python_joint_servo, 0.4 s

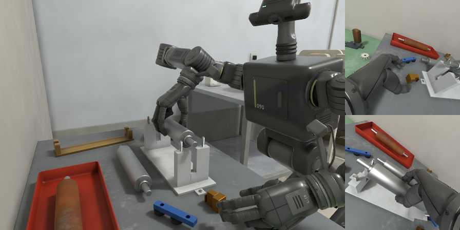R joints 117 23 -93 114 -111 84 -88, 482 -3 116, 0 6 -100, 100 2 0, 37, tips 17 22 124, 23 74 126, 6 73 125, -10 43 56, -22 42 51. L joints 74 93 -85 127 40 -9 109, 461 270 46, 28 -80 -53, -95 -31 -2, 60, tips 15 -9 124, 23 -84 126, 6 -85 126, -10 -40 66, -21 -39 59. Torso joints 179. Base. Camera 738 584 340, -39 -88 -27, -92 40 0
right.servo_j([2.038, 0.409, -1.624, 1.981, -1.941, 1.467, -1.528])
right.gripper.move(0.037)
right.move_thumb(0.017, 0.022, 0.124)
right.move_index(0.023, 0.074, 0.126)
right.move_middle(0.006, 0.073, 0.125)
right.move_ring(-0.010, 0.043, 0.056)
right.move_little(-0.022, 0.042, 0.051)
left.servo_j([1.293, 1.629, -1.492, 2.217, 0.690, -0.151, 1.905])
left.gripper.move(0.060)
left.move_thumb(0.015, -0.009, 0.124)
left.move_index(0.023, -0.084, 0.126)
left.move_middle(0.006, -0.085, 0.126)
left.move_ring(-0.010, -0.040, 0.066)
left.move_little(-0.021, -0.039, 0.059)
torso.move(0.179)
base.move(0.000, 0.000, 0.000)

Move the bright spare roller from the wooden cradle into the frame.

right.servo_j([2.028, 0.410, -1.639, 1.991, -1.961, 1.467, -1.522])
right.gripper.move(0.022)
right.move_thumb(0.021, 0.064, 0.106)
right.move_index(0.022, 0.049, 0.118)
right.move_middle(0.005, 0.051, 0.116)
right.move_little(-0.021, 0.042, 0.051)
left.servo_j([1.293, 1.629, -1.493, 2.217, 0.687, -0.150, 1.907])
left.move_thumb(0.015, -0.009, 0.125)
